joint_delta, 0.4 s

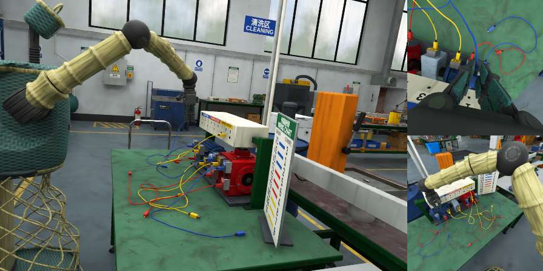R joints 132 5 45 81 -42 -64 46, 822 81 309, 9 1 -100, -6 100 1, 13. Torso joints 579. Base. Camera 390 -1522 533, 31 93 -18, 95 -29 10

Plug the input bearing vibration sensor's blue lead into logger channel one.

R492491493479504501512487 B500500500
